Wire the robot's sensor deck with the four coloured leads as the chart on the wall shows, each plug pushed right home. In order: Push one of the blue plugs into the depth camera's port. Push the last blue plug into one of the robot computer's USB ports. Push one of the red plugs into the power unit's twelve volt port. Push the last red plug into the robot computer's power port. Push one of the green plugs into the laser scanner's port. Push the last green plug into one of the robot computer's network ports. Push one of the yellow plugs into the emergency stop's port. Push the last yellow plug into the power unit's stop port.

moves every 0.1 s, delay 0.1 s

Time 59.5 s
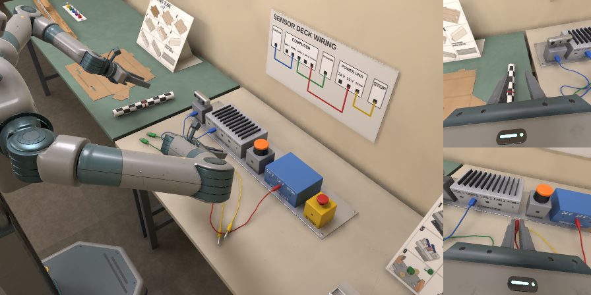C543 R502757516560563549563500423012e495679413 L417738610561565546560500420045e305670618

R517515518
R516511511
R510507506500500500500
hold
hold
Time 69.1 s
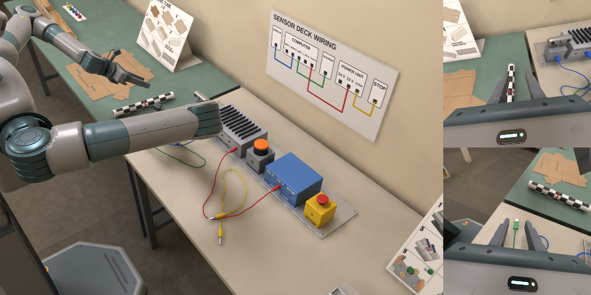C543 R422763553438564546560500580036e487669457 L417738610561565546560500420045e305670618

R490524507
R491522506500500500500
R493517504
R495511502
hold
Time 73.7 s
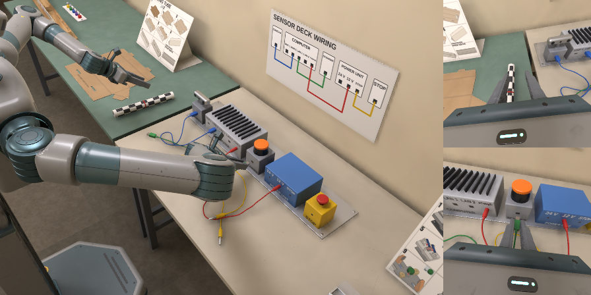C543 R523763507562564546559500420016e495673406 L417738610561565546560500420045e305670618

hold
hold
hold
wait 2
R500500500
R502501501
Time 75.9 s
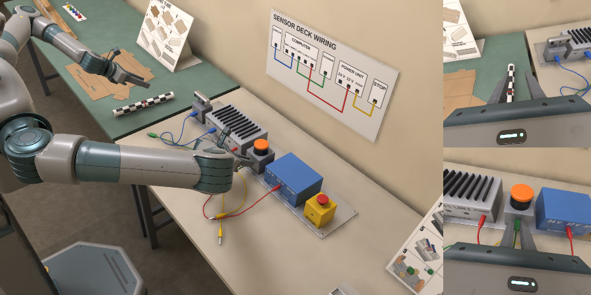C543 R528763511561565545560500420016e495672411 L417738609561565546560500420045e305670618

R501500500500500500500
R501500500501500499500
hold
hold
hold
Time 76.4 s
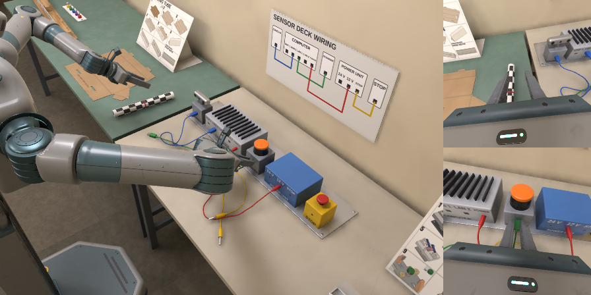C543 R528763511561565545560500420016e496672411 L417738610561565546560500420045e305670618

hold
R500499501501500499500
R499499500
hold
hold
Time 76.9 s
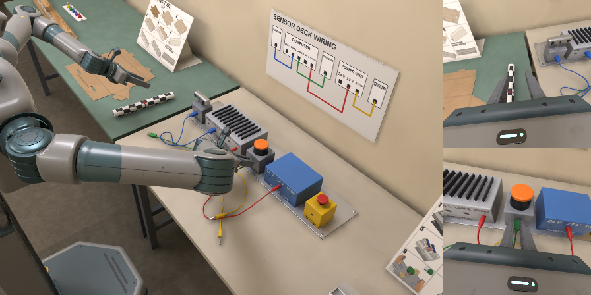C543 R528764511561565545560500420016e495673411 L417738610561565546560500420045e305670618

hold
R499499500501500500520
hold
hold
hold
R496494496
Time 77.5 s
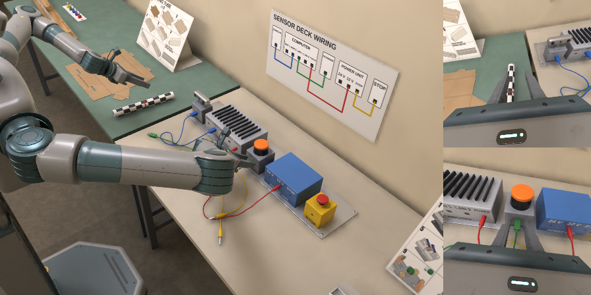C543 R528764512561564546560500420036e495673410 L417738610561565546560500420045e305670618

R490483492
R482473490501497499500
R474468490502491497504
R468470494504484495500
R463475499505480494500
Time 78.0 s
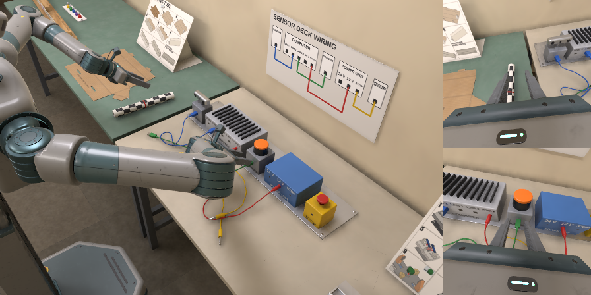C543 R521755509560563550564500423040e495669405 L417738610561565546560500420045e305670618

R461481504506478494500
R459487509507477495500
R458492513507477495500
R457495518507476496500
R457496521506476496500
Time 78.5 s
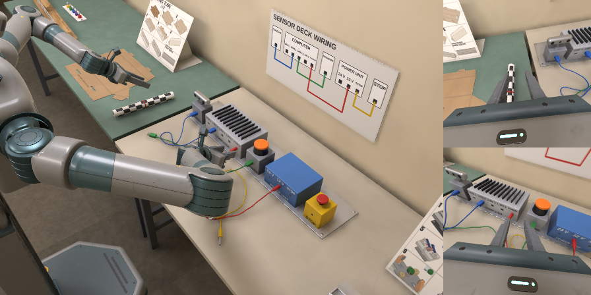C543 R503749513543552574586500449040e493671392 L417738610561565546560500420045e305670618

R458497524506476497500e499510499
R460498526506476498504e500509505
R461499528505476499500e501510507
R461500529504475499500e501512511
R461501529503475499500e501515514
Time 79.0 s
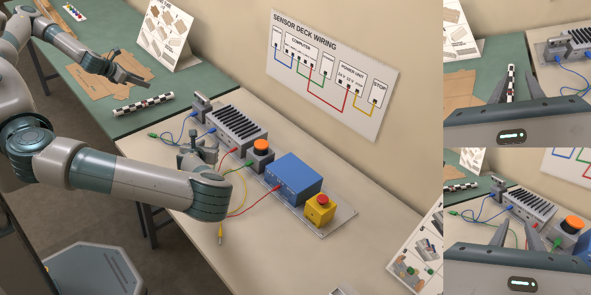C543 R488749523520546587598500478044e493674392 L417738610561565546560500420045e305670618

R462501529503475500500e501515517
R462502528502476500500
R462501528501476500500
R462501527500476500500
R462502527499475500504
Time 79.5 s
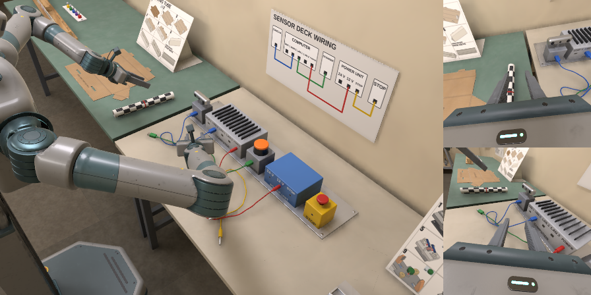C543 R473749535488543590599499513044e493679400 L417738610561565546560500420045e305670618

R462502526498476499500
R462503525497476499497
R463502525496476498500
R464502525496476498500
R464502524495476497500
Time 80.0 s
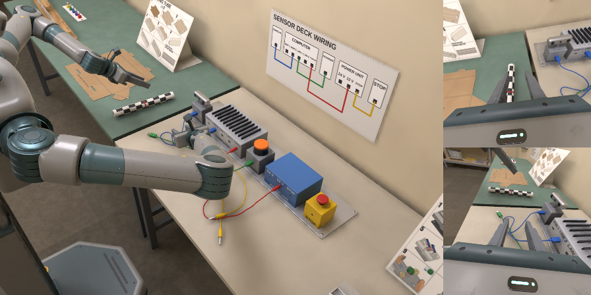C543 R457751546459546578588499547045e494682415 L417738610561565546560500420045e305670618

R465504523495477496500
R465504522495477495500
R466506521495477495500
R467508521495477494500
R469513519495477494500e482497562
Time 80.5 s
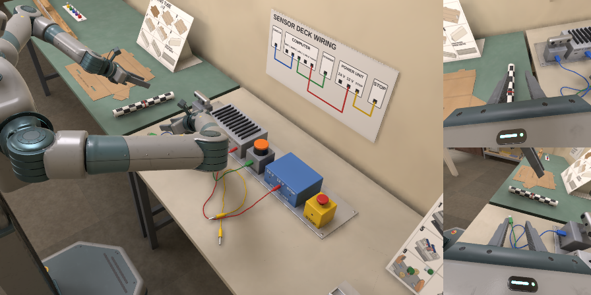C543 R443753556438554557568499574045e492681438 L417738610561565546560500420045e305670618

R471517516495478493500e479500560
R475520512496481494500e478506553
R480521509497486495500
R486519504
R492512501
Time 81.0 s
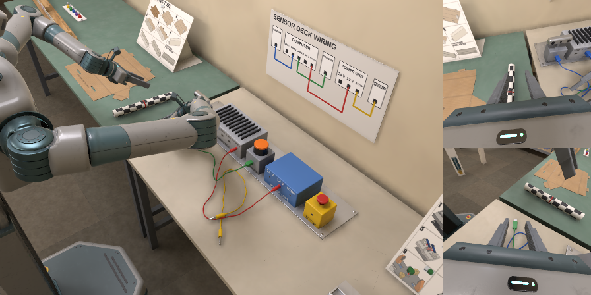C543 R432761563430562535545500589045e484681460 L417738610561565546560500420045e305670618

R497505499500499499500
hold
hold
hold
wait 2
R500498498
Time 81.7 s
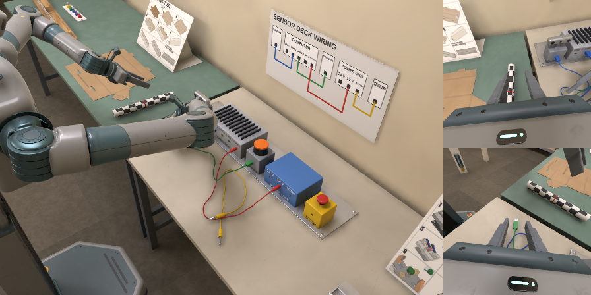C543 R431763563430563534543499590045e482683463 L417738610561565546560500420045e305670618

hold
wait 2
R495508500500500500491
R491517503500500500487
R487524504
R487524504500499500500
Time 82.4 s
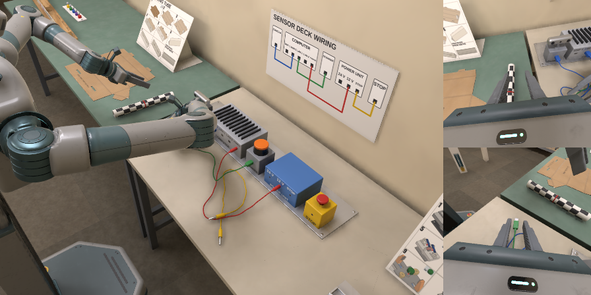C543 R430765563430563534543499590032e482685464 L417738610561565546560500420045e305670618

R489521503
R492517502
R495510501500500500500
hold
R499501499
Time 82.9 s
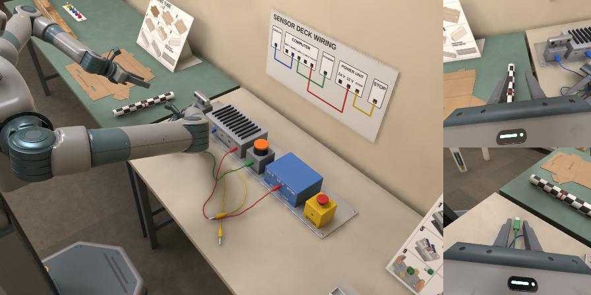C543 R426774565430563533542500591032e478691467 L417738610561565546560500420045e305670618

R499500499500500500468
hold
hold
hold
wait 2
R500487499501502501500
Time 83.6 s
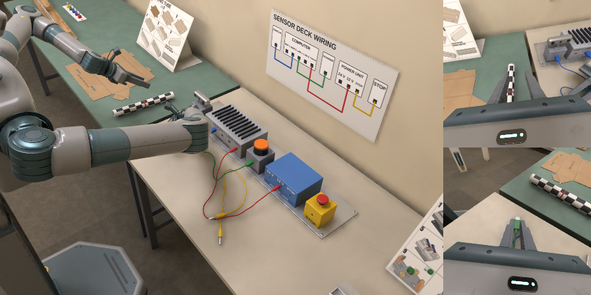C543 R426774565430563533542500591016e478692467 L417738610561565546560500420045e305670618

R500476499501504502500
R502469500503510505500e514487482
R504470500504515507500
R507472500506519509500
R510474498507521510500
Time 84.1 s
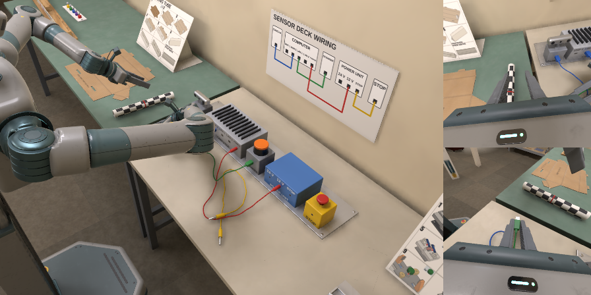C543 R426766566431558543553500585016e482688462 L417738610561565546560500420045e305670618

R514476497508522510500
R517479495508522509500
R521483493508522508500
R523485493508522507500
R525489491508523506500
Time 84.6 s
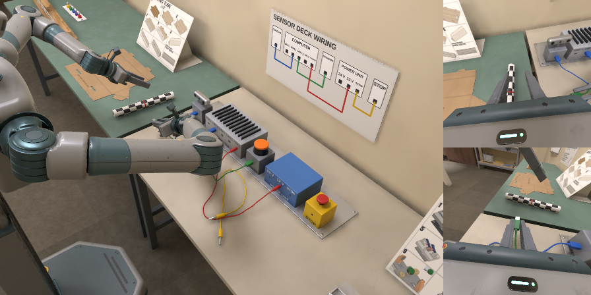C543 R433757564442544569577500564016e488691444 L417738610561565546560500420045e305670618

R526491490508523504500
R527494489507524503500
R528495489506524503500
R529496488505524502500
R530497487504524501500
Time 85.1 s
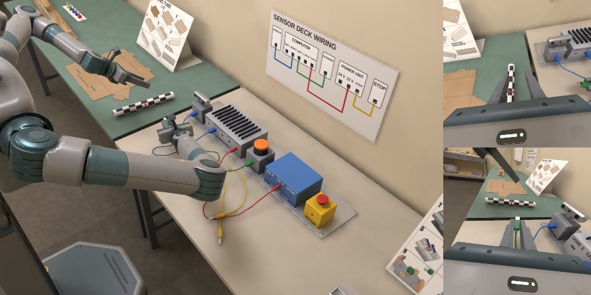C543 R444754561467534588594500535016e489698427 L417738610561565546560500420045e305670618

R530497487503524501500
R530497486502525500500
R530498486500525500500
R530498485498525500500
R530499484497525500500e500501500
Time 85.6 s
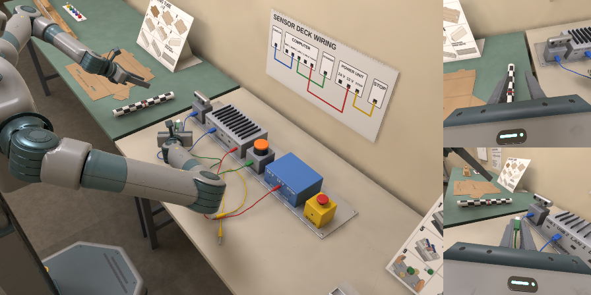C543 R457753556499531595600500501016e489701419 L417738610561565546560500420045e305670618

R530499484495524501500e500500503
R529500483494524501500e500500506
R528500483493524502500
R527501483492524502500
R528502484492523503500
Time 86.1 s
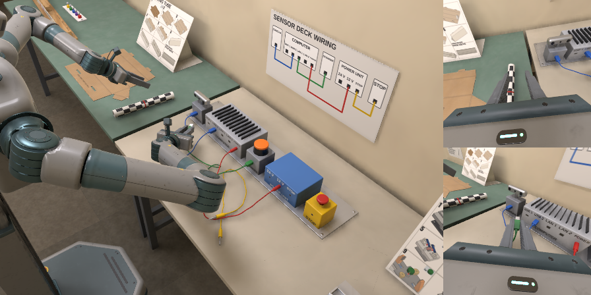C543 R469753549531539587594501467016e489701420 L417738610561565546560500420045e305670618

R527502485491523504500
R527503485491523505500
R527504487491523506500
R526506488491522507500
R524509492491522507500
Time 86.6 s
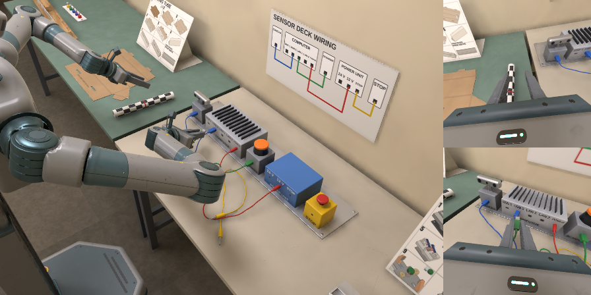C543 R481755544553551568578501438016e489700427 L417738610561565546560500420045e305670618

R522511496492521508500
R521514502494517506500
R520515507496512505500
R519515509
R516511509499503501500
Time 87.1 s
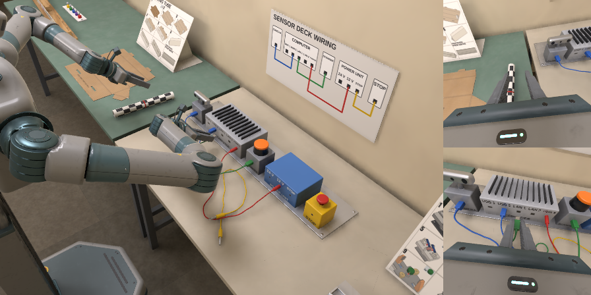C543 R490761544562562548561500421016e487701437 L417738610561565546560500420045e305670618

R511506506
R505502503
hold
hold
hold
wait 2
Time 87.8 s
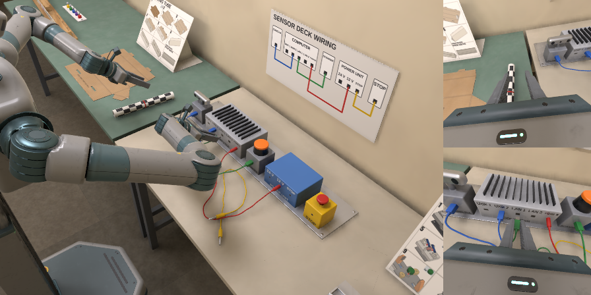C543 R494763547563563546559500420016e486701440 L417738610561565546560500420045e305670618

R501499500
R502499501
R504499502
R505499503
R506499503
R506499503
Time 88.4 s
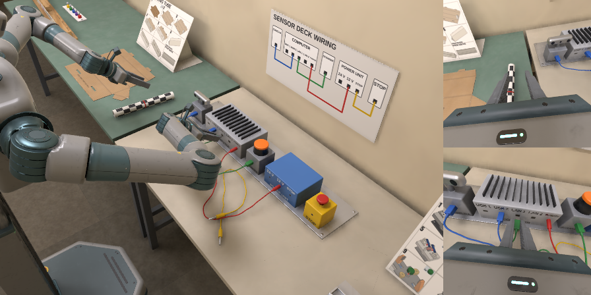C543 R495763548563563546559500420016e486701440 L417738610561565546560500420045e305670618

R506499503
R505499503
R505499503
R506499503
R507499504
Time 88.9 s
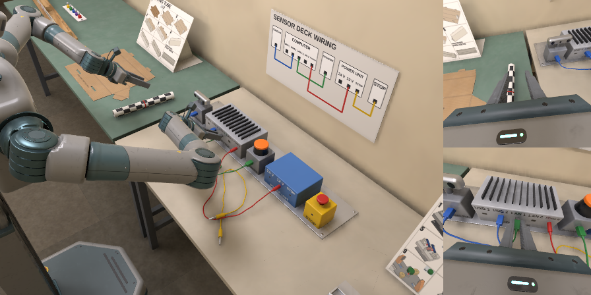C543 R497763550562563546559500420016e486701441 L417738610561565546560500420045e305670618

R508499504
R509500505
R510500506
R510500505
R511500506
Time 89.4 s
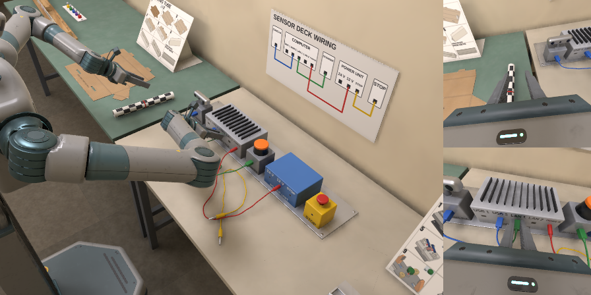C543 R499763550562564546559500420016e486700442 L417738609561565546560500420045e305670618

R513500507
R501500499501500500500
R501500499501500499500
hold
hold
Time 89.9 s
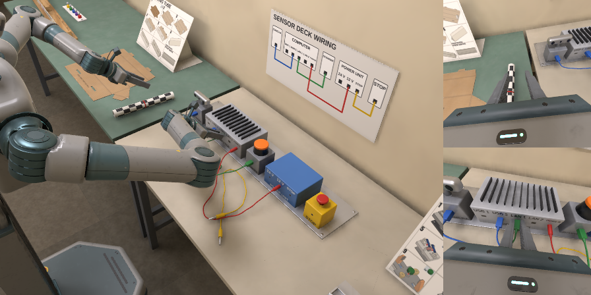C543 R499763551562564546559500420016e486700442 L417738610561565546560500420045e305670618

hold
hold
R501500499
R500500498
hold
hold
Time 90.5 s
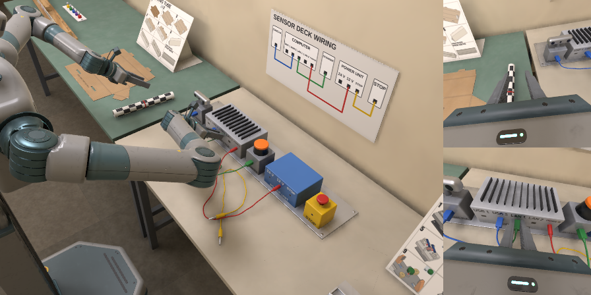C543 R499763550562563546560500420016e486700442 L417738610561565546560500420045e305670618

hold
R500500498500500500520
hold
hold
hold
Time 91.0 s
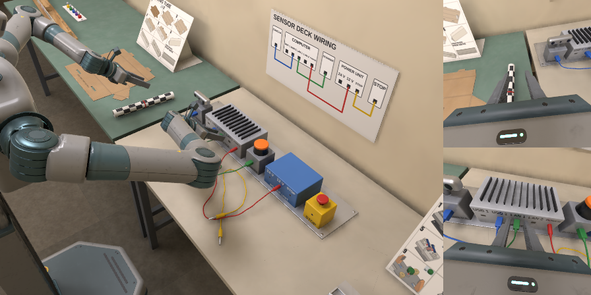C543 R499764550562563546560500420036e486700442 L417738610561565546560500420045e305670618

R496492496
R490482492
R487471481
R487463468501500500505
R493463454
R502469443
